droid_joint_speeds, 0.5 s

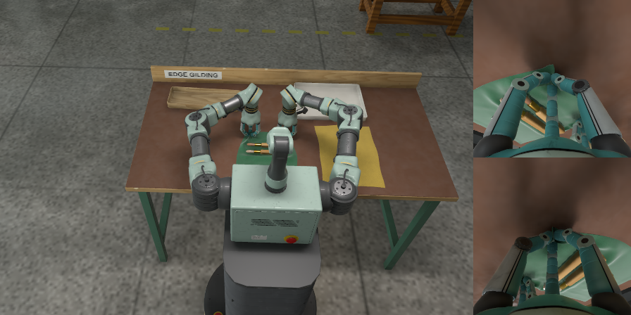R joints 92 18 -102 75 -114 96 30, 579 -93 15, 0 0 -100, -100 4 0, 2, tips 0 -5 147, 10 6 146, -9 6 146. L joints 81 16 -81 73 -139 115 15, 582 72 15, 1 0 -100, 100 -5 1, 1, tips 0 5 147, 8 -5 147, -10 -6 146. Torso joints 267. Base. Camera -698 104 1360, 64 2 -77, 3 -100 1

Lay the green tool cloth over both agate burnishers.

[0.13, 0.18, 0.06, 0.63, -0.04, 0.10, 0.40, 0.93, 0.000, 0.000, 0.000, 0.000, 0.000, 0.000, 0.000, 0.000, 0.000, 0.06, 0.19, 0.03, 0.62, 0.02, 0.19, 0.33, 0.93, 0.000, 0.000, 0.000, 0.000, 0.000, 0.000, 0.000, 0.000, 0.000, 0.000, 0.000, 0.000, 0.000]
